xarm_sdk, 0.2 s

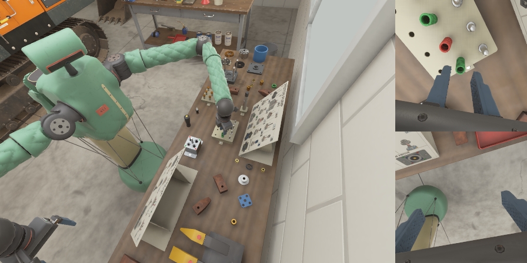R 507 -580 359, 0 0 -100, 0 -100 0, 110. L 792 182 101, 0 0 -100, 75 -67 0, 29. Base. Camera 968 -386 984, -30 48 -83, 90 42 -8
right.set_servo_cartesian([506.5, -580.2, 359.1, -179.8, 0.2, 0.0])
right.set_gripper_position(850)
left.set_servo_cartesian([791.6, 182.5, 101.1, -179.8, 0.2, 48.3])
left.set_gripper_position(228)
base.move(0.0, 0.0, 0.0)

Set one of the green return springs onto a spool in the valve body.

right.set_servo_cartesian([506.7, -579.9, 359.0, -179.9, 0.1, 0.0])
left.set_servo_cartesian([791.0, 183.1, 93.7, -179.9, 0.1, 48.3])
base.move(0.0, -0.1, 0.0)
